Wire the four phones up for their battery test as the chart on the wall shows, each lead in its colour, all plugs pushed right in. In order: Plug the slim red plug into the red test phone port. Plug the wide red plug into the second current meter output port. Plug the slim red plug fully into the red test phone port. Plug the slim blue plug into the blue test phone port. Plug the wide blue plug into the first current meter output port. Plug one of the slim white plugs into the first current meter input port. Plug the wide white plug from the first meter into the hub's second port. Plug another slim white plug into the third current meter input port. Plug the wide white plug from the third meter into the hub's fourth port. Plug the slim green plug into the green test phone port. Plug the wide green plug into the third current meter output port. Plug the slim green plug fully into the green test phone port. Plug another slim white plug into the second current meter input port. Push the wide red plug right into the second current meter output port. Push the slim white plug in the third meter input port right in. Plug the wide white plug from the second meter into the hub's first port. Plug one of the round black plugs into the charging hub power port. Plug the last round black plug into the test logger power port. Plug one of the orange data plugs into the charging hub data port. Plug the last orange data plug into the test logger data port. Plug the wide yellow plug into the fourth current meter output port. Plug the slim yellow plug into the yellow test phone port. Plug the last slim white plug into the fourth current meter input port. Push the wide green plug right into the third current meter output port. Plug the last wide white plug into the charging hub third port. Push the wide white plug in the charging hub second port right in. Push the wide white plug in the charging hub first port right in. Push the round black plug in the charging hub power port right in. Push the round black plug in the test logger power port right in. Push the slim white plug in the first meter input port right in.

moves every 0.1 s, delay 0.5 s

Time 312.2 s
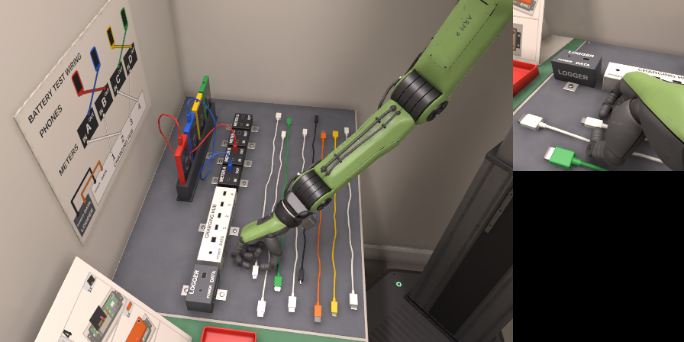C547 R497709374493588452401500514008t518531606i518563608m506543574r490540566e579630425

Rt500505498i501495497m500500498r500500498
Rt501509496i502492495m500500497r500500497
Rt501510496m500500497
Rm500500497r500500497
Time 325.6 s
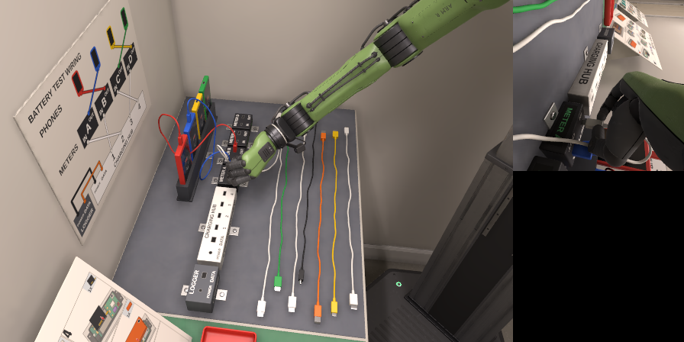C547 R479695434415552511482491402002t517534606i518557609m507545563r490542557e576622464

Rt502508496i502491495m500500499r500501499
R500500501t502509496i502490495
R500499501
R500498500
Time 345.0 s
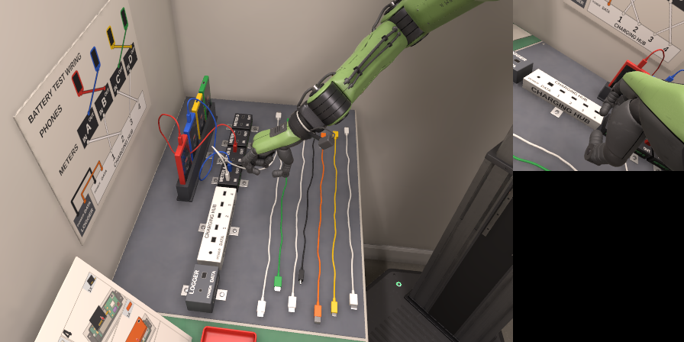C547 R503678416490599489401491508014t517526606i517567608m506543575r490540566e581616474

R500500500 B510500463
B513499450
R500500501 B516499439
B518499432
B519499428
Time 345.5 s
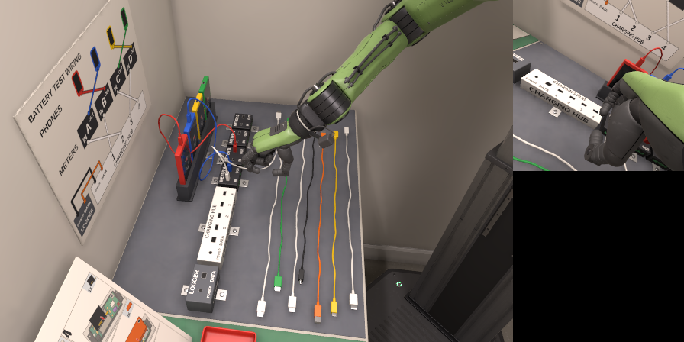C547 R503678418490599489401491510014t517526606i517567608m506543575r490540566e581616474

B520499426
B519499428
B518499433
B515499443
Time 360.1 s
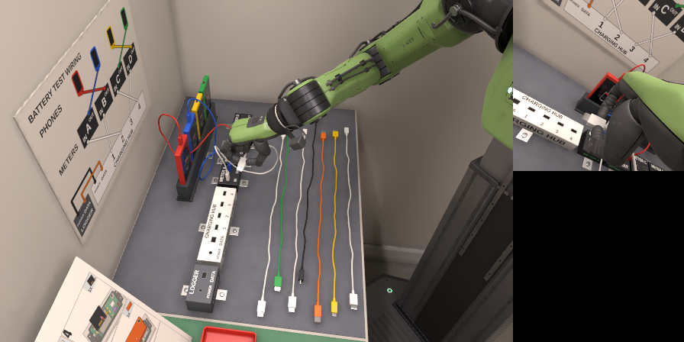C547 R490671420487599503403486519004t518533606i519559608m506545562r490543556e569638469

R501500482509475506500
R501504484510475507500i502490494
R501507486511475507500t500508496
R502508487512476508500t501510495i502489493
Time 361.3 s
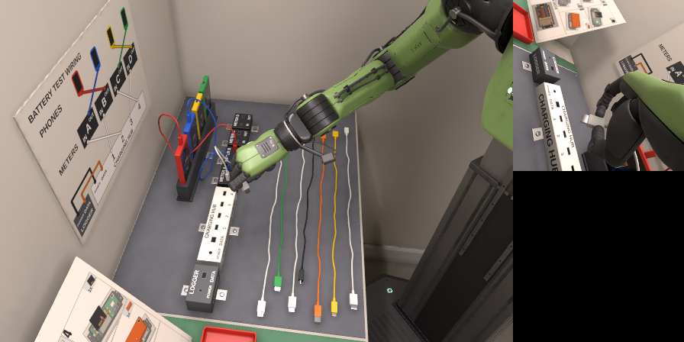C547 R489674405454587515428474435004t517533606i521559608m506545562r490543556e578640468

R502514498516484517500t502517490i504483488
R501514500516485518500t502515491i503484489
R500515502516487518500t501511494i502488492r500500499
R498516503516489518500t501507496i502491495
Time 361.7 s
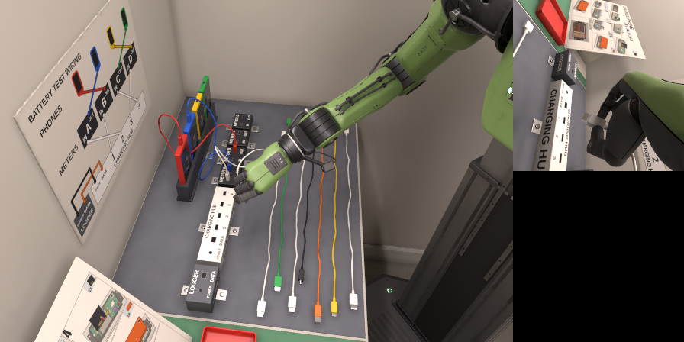C547 R489679403433572516456478413004t518533607i518559608m506545562r490543556e584643466

R493514504514493514500
R490510505509497508500
R492506503505499503500
R497502501502500501500
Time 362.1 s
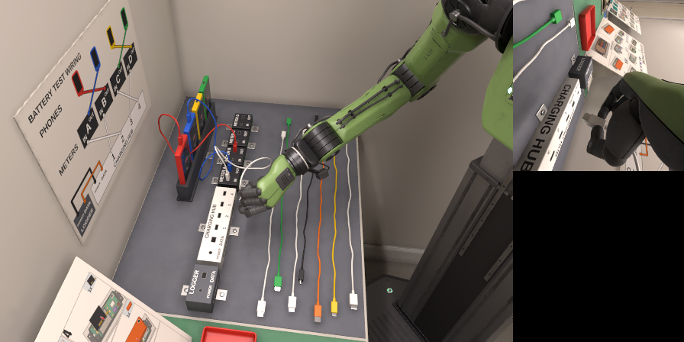C547 R488684402414549513481493402004t518533607i518559608m506545562r490543556e590645463

hold
hold
hold
hold
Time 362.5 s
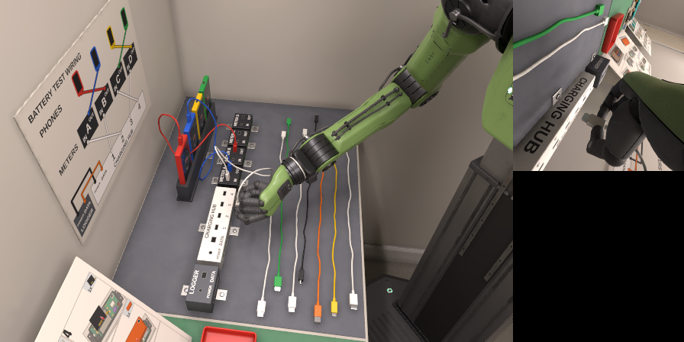C547 R485689404406531512490507401004t518533607i519559608m506545562r490543555e591647460

hold
hold
hold
hold
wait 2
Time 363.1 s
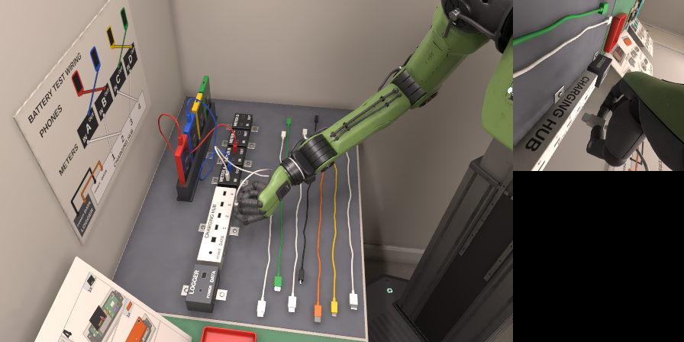C547 R485689404406531512490508401004t518533607i519559608m506545562r490543555e590647459

R502496502500500499500
R503493504499500498500
R504492506500499497500
R505493506500499497500
R504496504
R501498501500500499500
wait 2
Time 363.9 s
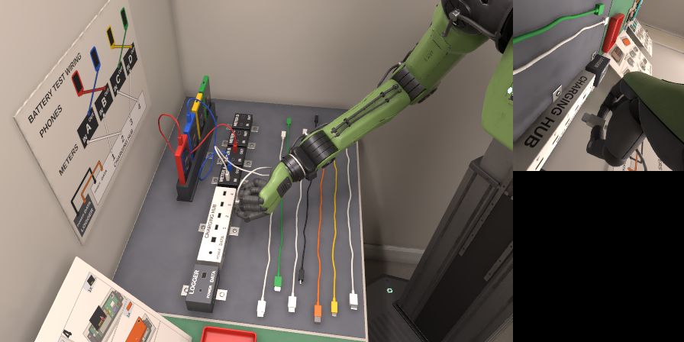C547 R486687405406533512490508401004t518533607i519559608m506545562r490543555e590646461

hold
B500500505
B500500515
B500500524
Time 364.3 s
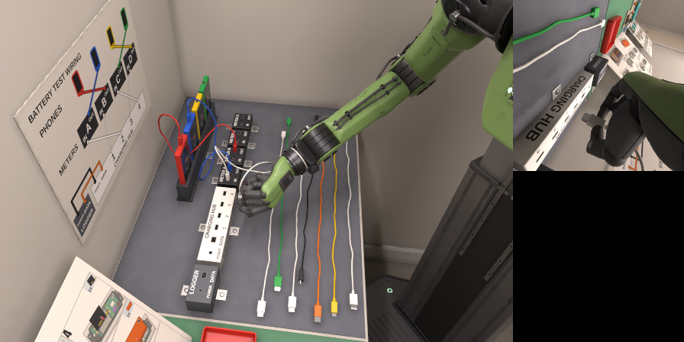C547 R487685406407535511491508401004t518533607i519559608m506545562r490543555e590643465

R500500499 B500500521
hold
hold
hold
R498502505501500499500 B500500500
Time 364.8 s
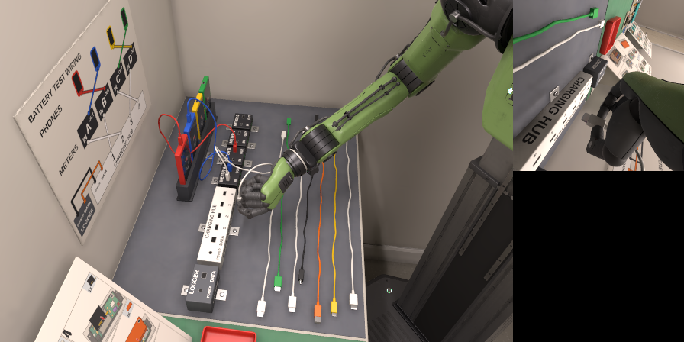C547 R487685404407535510493508401004t518533607i519559608m506545562r490543555e588643465

R496504509501501498500
R496506510502501498500
R498506509
R499504506501500499500
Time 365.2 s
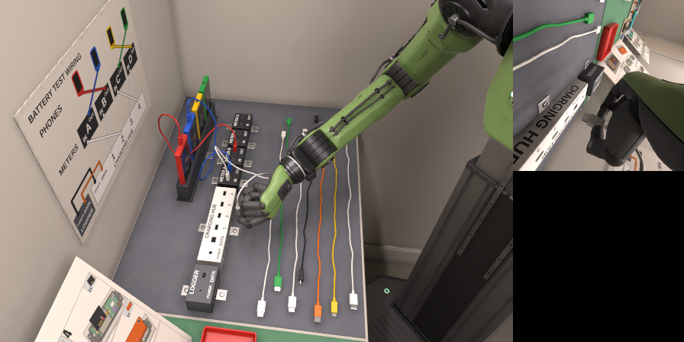C547 R486686399407535506497508400004t518533607i519559608m506545562r490543555e585643463

hold
hold
hold
hold
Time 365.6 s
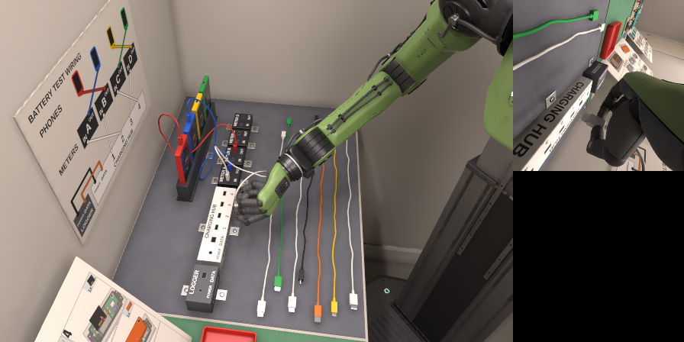C547 R485687402407537507496510401004t518533607i519559608m506545562r490543555e584642465

R495505500499500502500
R489511500499501503500t500508496i501490494r500500501
R488512500499502503500
R490509500
R490505501500501501500
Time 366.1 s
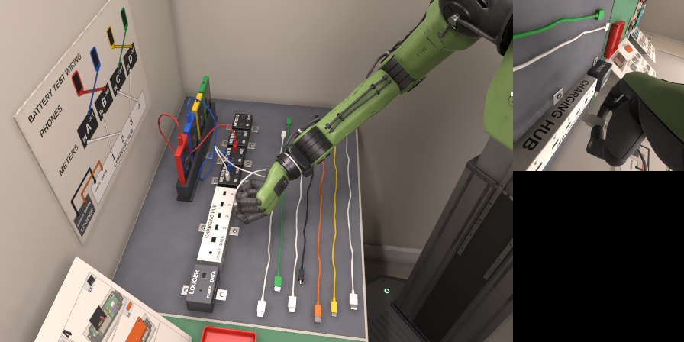C547 R485688403408538508496511401004t518533607i519559608m506545562r490543555e583641466

R490502502500501501500
R490500501500501501500
R490500501500501501500
R492500501
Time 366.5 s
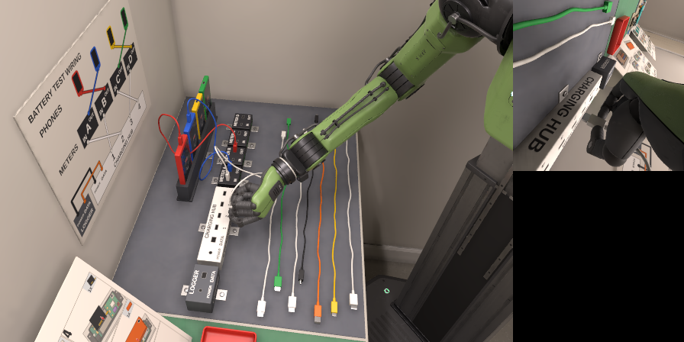C547 R481692404407535509494509401004t518533607i518559608m506545562r490543556e582644462

R495500501500501500500
R498500500
hold
hold
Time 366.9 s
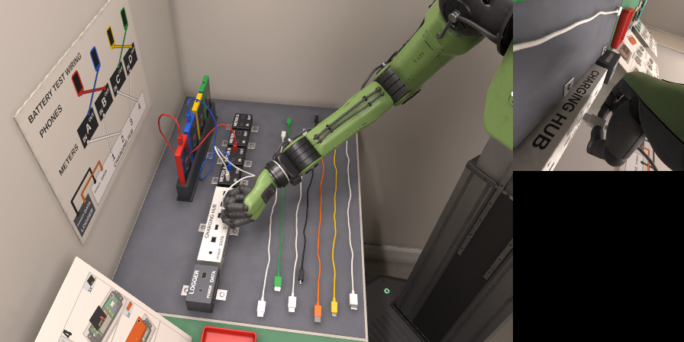C547 R477693404406533510492509401004t518533607i518559608m506545562r490543556e580645460

R500501499501501499500
R499502499502502498500
hold
R500502500
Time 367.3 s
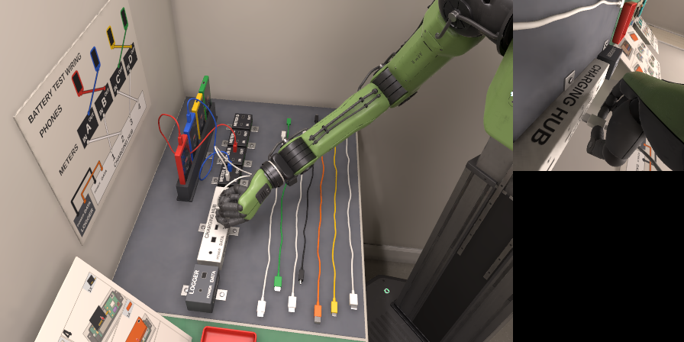C547 R474693405406533511491509401004t518533607i518559608m506545562r490543556e578646459

R499502499
R498501499
R498500499
R499500499500500500500
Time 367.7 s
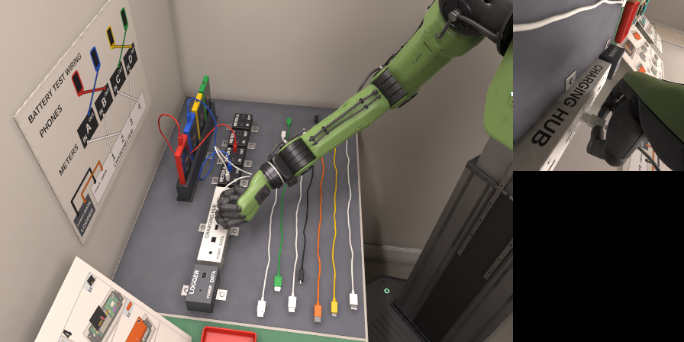C547 R474694404407534513490511401004t518533607i518559608m506545562r490543556e578646458

R502500501
R505500502500499499500
hold
hold
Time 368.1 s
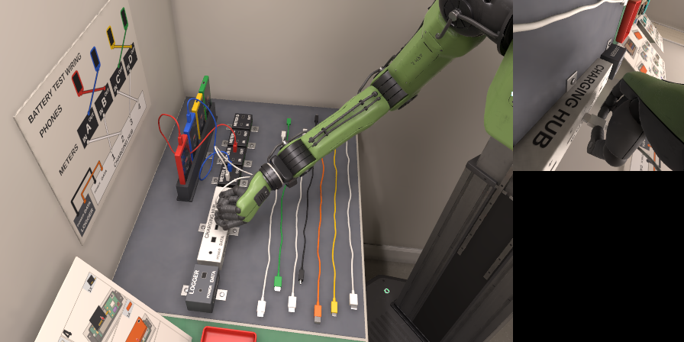C547 R474694404407534514489511401004t518533607i518559608m506545562r490543556e578647457

R499501500500500500500
R497502499
R498503499
R500503500500500500500
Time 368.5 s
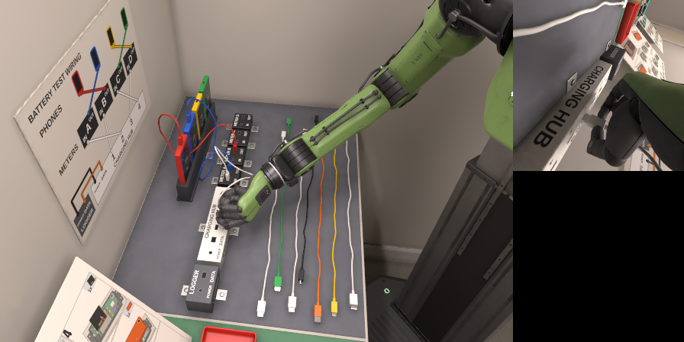C547 R475694405407535513490511401004t518533607i518559608m506545562r490543556e578646458

Rt502510495i503488493
Rt502512493i503487491
Rt502514492i503485490
Rt502516491i501483488
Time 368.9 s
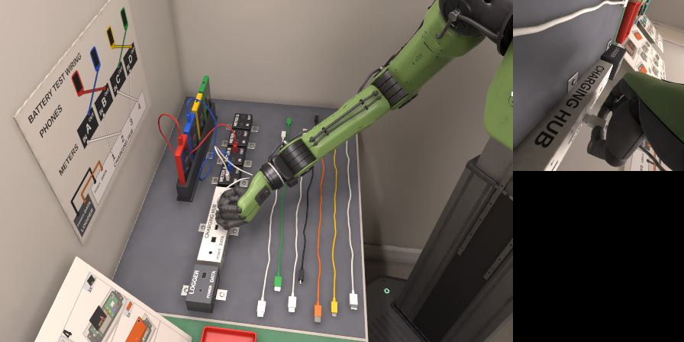C547 R474694404407534514489510401004t517533607i518559608m506545562r490543556e578646457

Rt503517491i501481487
Rt504518490i503480486
hold
hold
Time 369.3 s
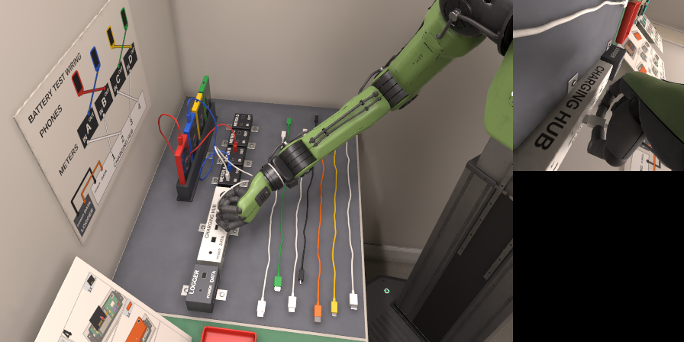C547 R474694404407534513489510401004t517533606i521559608m506545562r490543556e578647457

hold
hold
hold
R499502500
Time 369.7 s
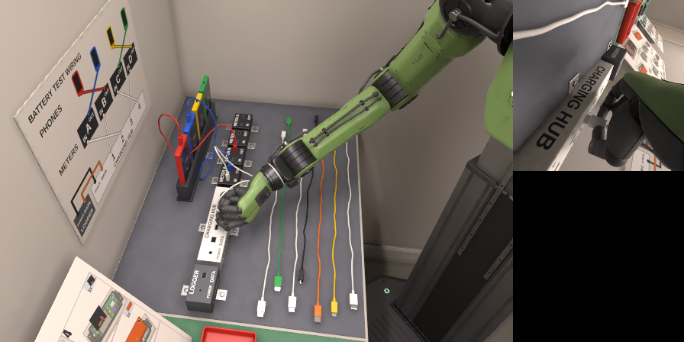C547 R474695404407534514489510401004t517533606i518560608m506545562r490543556e578647457

R500503501
R500504501
R500505502
R501505502
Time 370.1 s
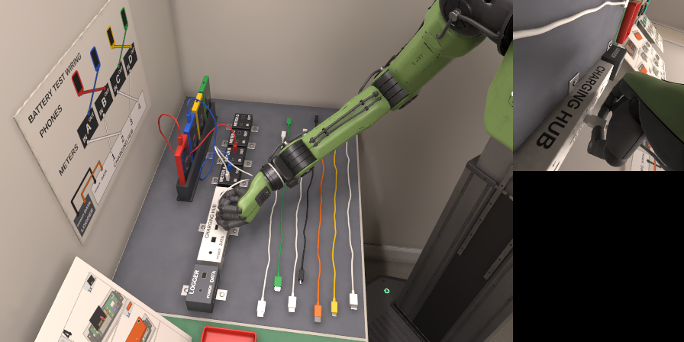C547 R474695405407534514489510401004t517533607i518559608m506545562r490543556e578647457

R502506502
R502507503
R501507503
R499507504
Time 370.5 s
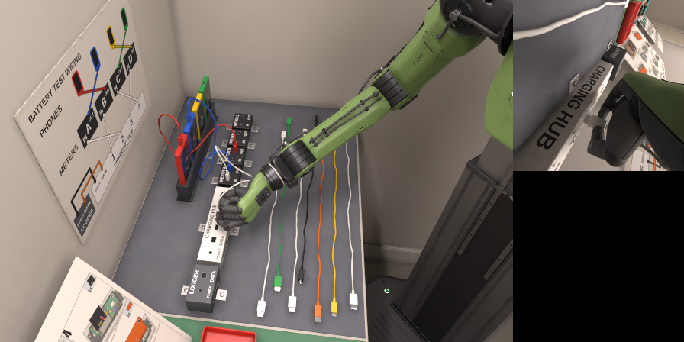C547 R474695404407534513489510401004t517533607i518559608m506545562r490543556e578647457

R497508504501501499500
R497509505
R499509504
R502509504
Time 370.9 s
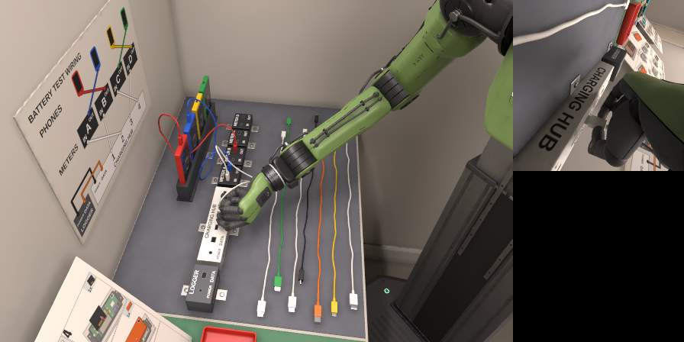C547 R475695404407534513490510401004t517533607i518559608m506545562r490543556e579647457

R503510504
R502510505
R501510505
hold
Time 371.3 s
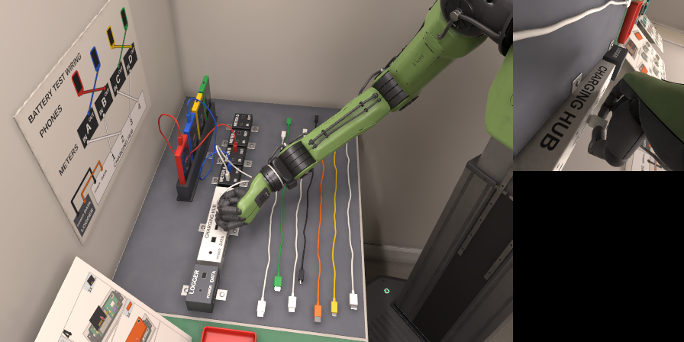C547 R474696405407533513489510401004t517533607i518559608m506545562r490543556e578647456

hold
R499501501500500500500
hold
Rt505519488i504481487
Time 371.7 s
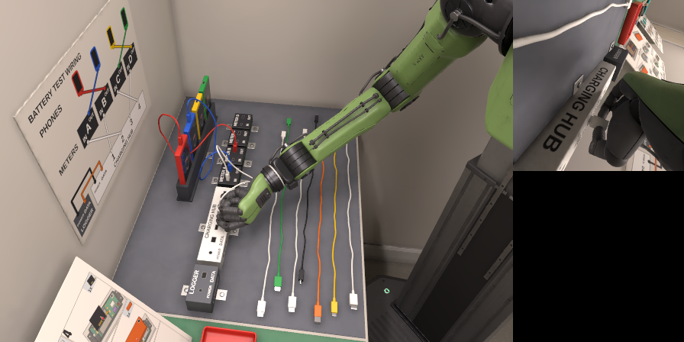C547 R475696405407533513490510401004t516533606i518559608m506545562r490543556e578647456

hold
hold
R500500500500500500500
hold
hold
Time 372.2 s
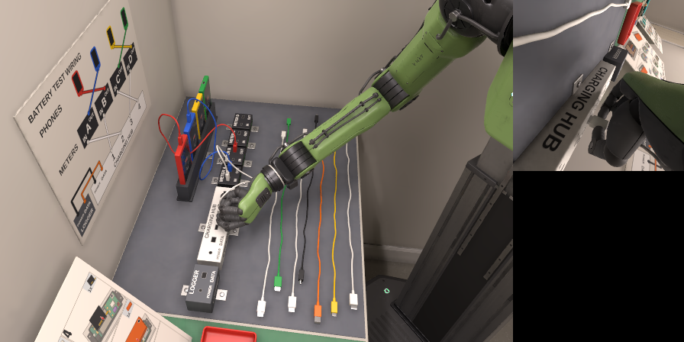C547 R474696405407533513490510401004t516533606i518559608m506545562r490543556e579647457

hold
R500500500
hold
hold
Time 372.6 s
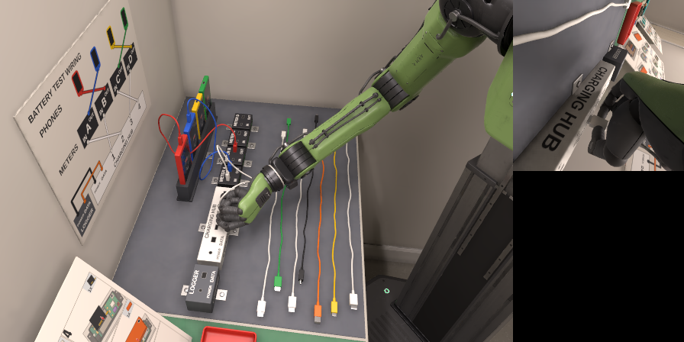C547 R474696405407533513490510401004t517533606i519559608m506545562r490543556e579647457

hold
Rt504517490i503483488
Rt502508496i501491495
Rt500499500i500500501
Rt500498500i500502500
Rt500496501i500503500
Rt500496500i500504499
hold
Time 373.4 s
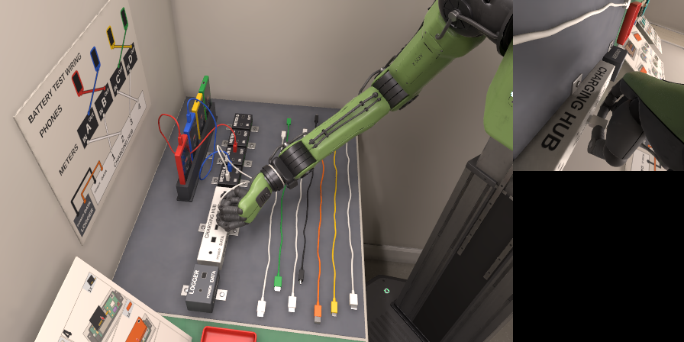C547 R474696405407533513490510401004t517533606i519559608m506545562r490543556e579647457

Rt500500499i500503500m500499503r500499503
Ri499501500m500498507r500498506
Rm500498508r500497507
Rm500499507r500498506
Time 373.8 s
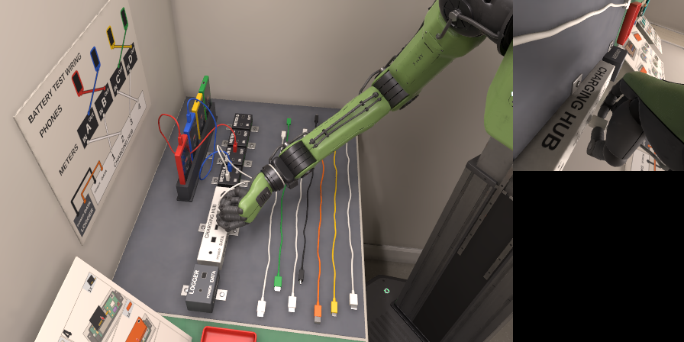C547 R475696405407533513490510401007t517531607i518561608m506545562r490543556e579647457

R501504501m500501505r500499504
R502509504r500500503
R501503503m500501502
R500492500
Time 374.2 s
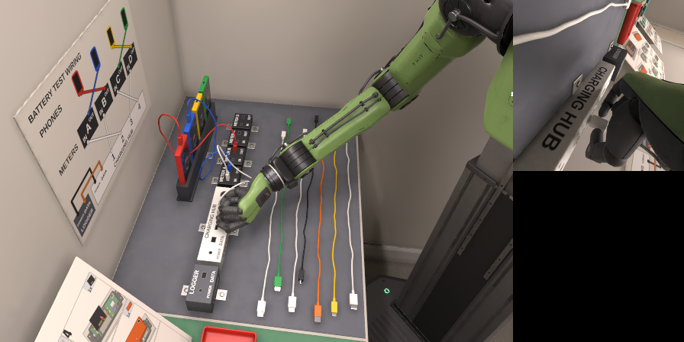C547 R474696405407533513490510401010t517529606i518565608m506544565r490542559e579647457

R498484498
R496483497
R496488497
hold
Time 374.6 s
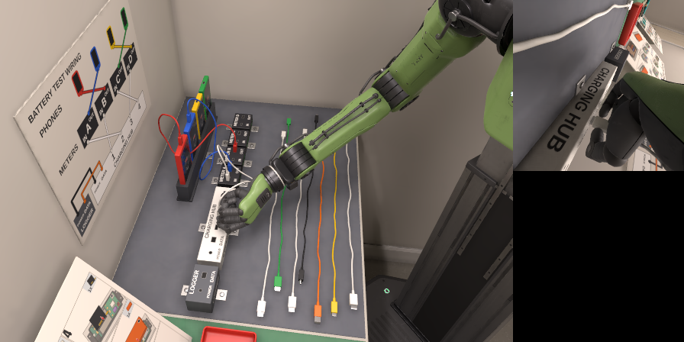C547 R475698405407533513490510401010t517529606i518565608m506544573r490540565e579647456

R499499499500500500500
hold
Rt500501500i500498500
Rt500505500i500495500
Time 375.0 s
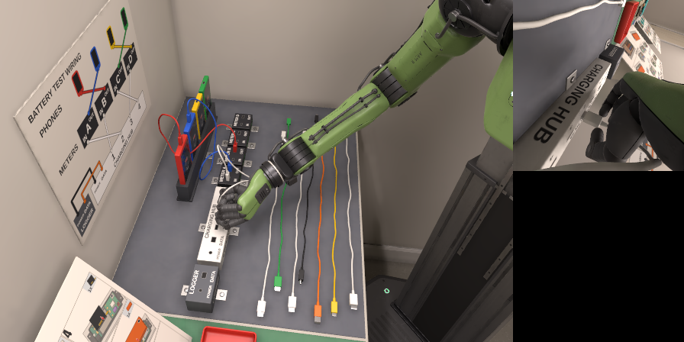C547 R474692405407533512490510401010t517529606i517565608m506544574r490540566e578645459

hold
Ri500495500
Ri500495500
Rt500501500i501495500
Rt500502500i501495500
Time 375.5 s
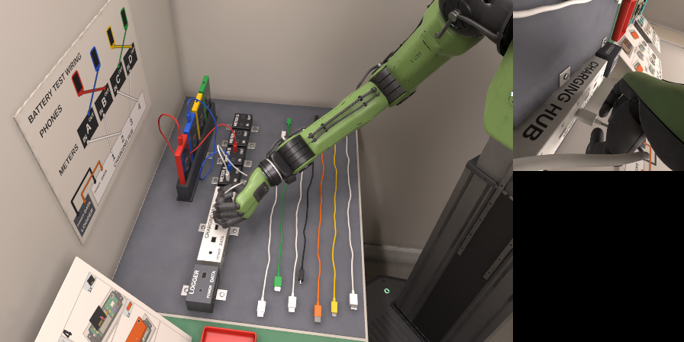C547 R473691404407533513490510401010t517529606i517565608m506544574r490540566e577645459

Rt500503500i501495499
Rt500503500i500495499
Rt500502499i500497498
Rt501505497i501494497m500500497r500500497
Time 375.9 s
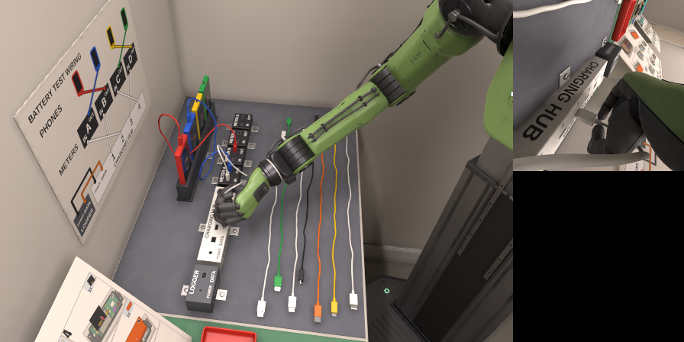C547 R473691404407533513490510401002t517534606i518559608m506544574r490540566e577645459

hold
Rm500500497r500500497
Rm500500497r500500497
Rm500500497
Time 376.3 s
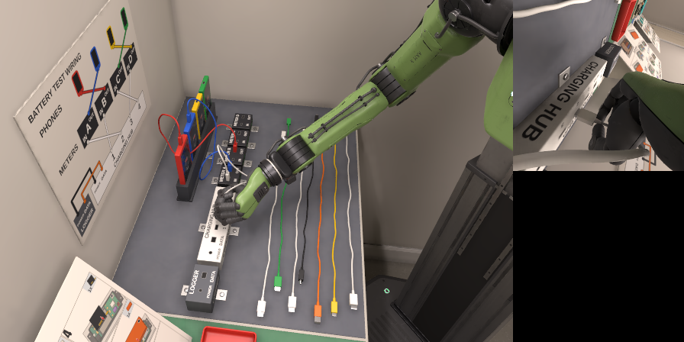C547 R473691404407533512490510401000t517536607i519554608m506544574r490540566e577645459

Rt500505498m500500497r500500497
Rm500500497r500500497
hold
Rm500500497r500501497
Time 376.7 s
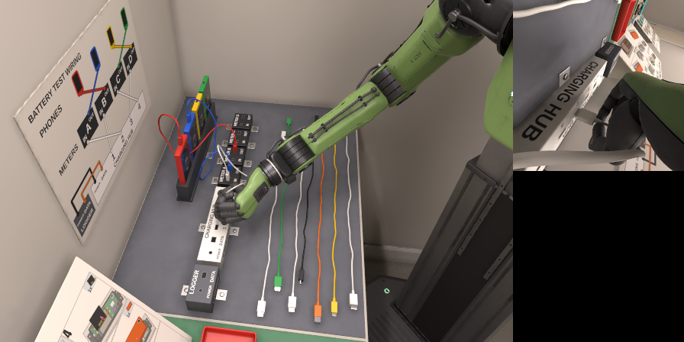C547 R473691404407533512490510401000t518537606i519552607m507544571r490540563e577645459

R500501500
R501502500i501495497m500500497
Rt501506498i501494497m500501498r500501499
R501504501t501507497i501493496
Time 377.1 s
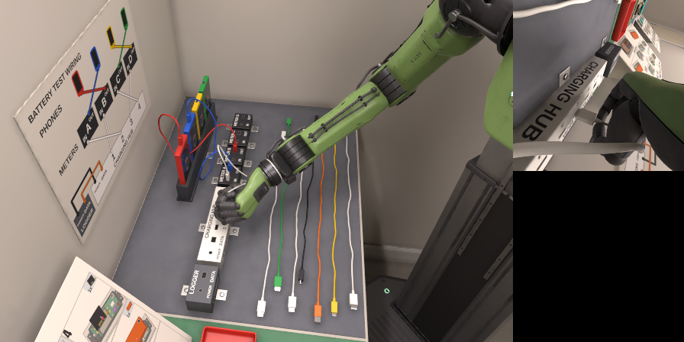C547 R473691404407533512490510401000t517537606i519552607m507544567r490540559e577645459

R500505502t501508496i502492495r500501499
R500506503t501509495i502490494r500501499
R500507504t502510495i502489494
R501508505t502511494i502488493
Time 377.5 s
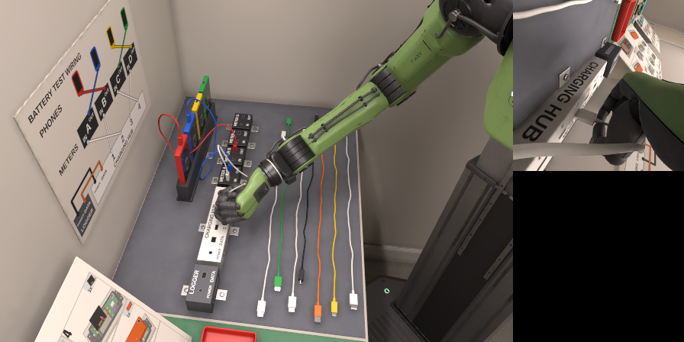C547 R473691404407533512490510401000t517537606i519552607m507544564r490541557e577645459

R501509505i502488493
R500511506
R500512506
R500513506
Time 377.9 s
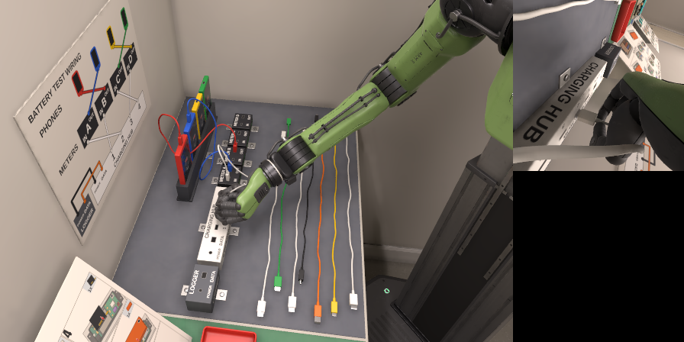C547 R473691404406533512491509401000t517538605i519552607m507545563r490543556e577645459

R500514505
R500515506
R498501501500500500500
hold
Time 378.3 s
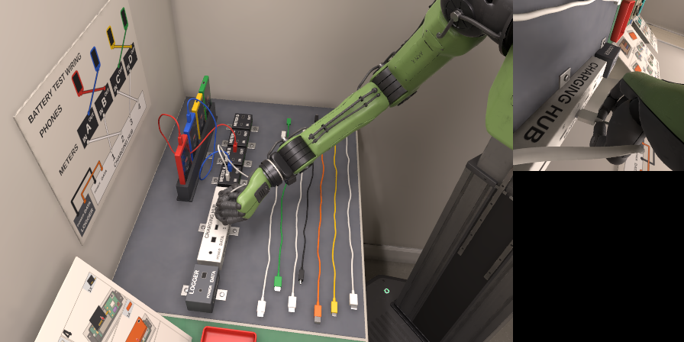C547 R474691404406532511491508401000t517539605i519552607m507545563r490543555e577645459

hold
hold
Rt502510495i502490493
Ri502489493
